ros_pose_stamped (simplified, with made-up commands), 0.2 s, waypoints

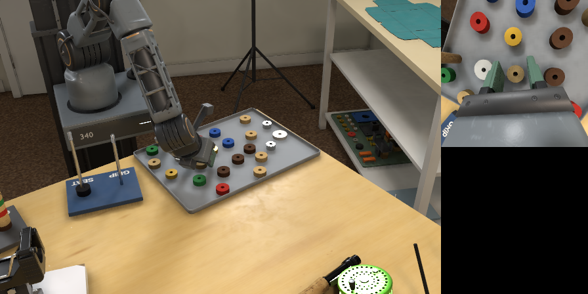R 407 207 28, -48 44 -76, 68 74 0, 44. Base. Camera 1396 -92 729, -79 28 -55, 36 93 -4
pose: {position: {x: 0.4074, y: 0.2070, z: 0.0275}, orientation: {x: -0.341, y: -0.874, z: -0.127, w: 0.322}}
gripper: {position: 0.0439}
base: {forward: 0.0000, left: 0.0000, turn_left: 0.000}

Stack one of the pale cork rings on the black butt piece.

pose: {position: {x: 0.4074, y: 0.2070, z: 0.0276}, orientation: {x: -0.341, y: -0.874, z: -0.127, w: 0.321}}
gripper: {position: 0.0379}
